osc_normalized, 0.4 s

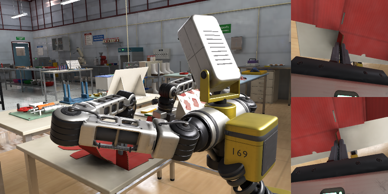R 346 -57 67, 17 2 -98, -1 -100 -2, 3. L 347 182 68, 17 -1 -98, -1 -100 1, 4. Base. Camera -320 743 432, 68 -71 -18, -73 -68 -3

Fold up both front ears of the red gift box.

[0.006, -0.021, 0.004, -0.015, 0.053, 0.003, 0.99, 0.017, 0.020, 0.005, 0.012, 0.036, -0.002, 0.99, 0.000, 0.000, 0.000]
